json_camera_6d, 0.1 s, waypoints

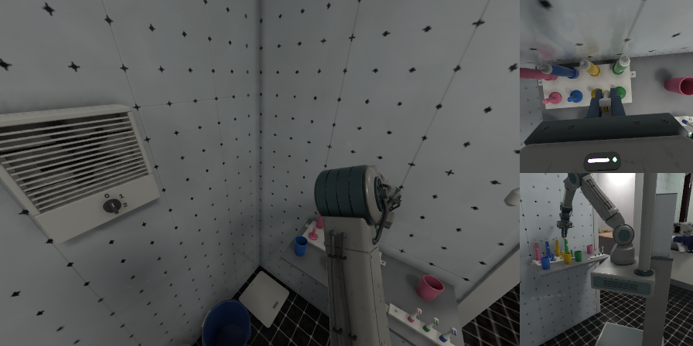R 449 223 713, 21 70 68, 78 30 -54, 14. Base. Camera 734, 0 -87 -48
{"arm": {"position": [0.449, 0.223, 0.713], "rotation": [0.585, -0.649, 0.486, 0.784, 0.298, -0.545], "gripper": 0.014}, "base": [0.000, 0.000, 0.000]}

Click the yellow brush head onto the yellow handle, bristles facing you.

{"arm": {"position": [0.452, 0.175, 0.763], "rotation": [0.579, -0.653, 0.488, 0.788, 0.296, -0.539], "gripper": 0.007}, "base": [0.000, 0.000, 0.001]}
